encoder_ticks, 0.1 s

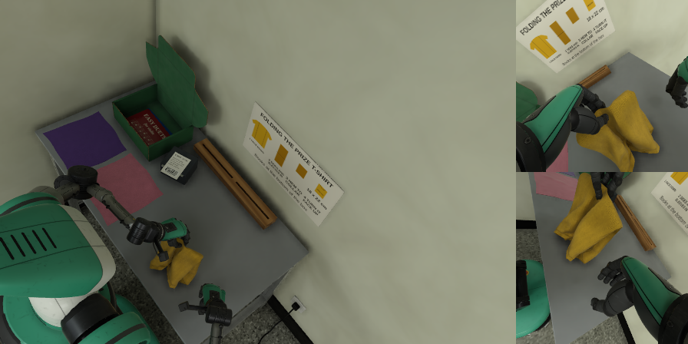R joints 4 71 -18 130 73 -58 0, 340 -195 112, -18 4 -98, 71 70 -10, 39, tips 15 20 124, 21 74 126, 4 74 126, -13 75 122, -28 76 110. L joints 51 31 -66 134 20 -98 77, 382 -5 197, 9 -14 -99, -99 5 -10, 0, tips 17 -45 122, 21 -59 126, 4 -56 125, -13 -51 122, -28 -53 110. Torso joints 310. Base. Camera 19 -428 1534, 48 30 -82, 74 -65 19
2091,2855,1841,3533,2880,1384,2046,39,15,20,124,21,74,126,4,74,126,-13,75,122,-28,76,110,2629,2402,1300,3571,2275,928,2919,0,17,-45,122,21,-59,126,4,-56,125,-13,-51,122,-28,-53,110,310,0,0,2048

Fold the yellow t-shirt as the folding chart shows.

2091,2855,1841,3533,2880,1384,2046,40,15,20,124,21,74,126,4,74,125,-13,75,122,-28,76,109,2646,2401,1312,3583,2264,923,2913,0,16,-53,119,21,-49,123,4,-53,124,-13,-50,122,-28,-53,110,310,0,0,2048
